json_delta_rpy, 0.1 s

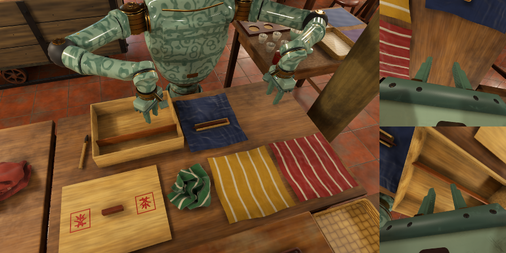R 434 -254 139, 0 0 -100, 68 -73 0, 35. L 480 243 163, 0 -1 -100, -100 0 0, 46. Base. Camera 1003 -285 813, -57 19 -80, 28 96 3

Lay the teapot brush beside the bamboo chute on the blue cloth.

{"right": {"position": {"x": -0.1, "y": -18.0, "z": 0.3}, "rotation": {"roll": 0.1, "pitch": 0.0, "yaw": -3.4}}}
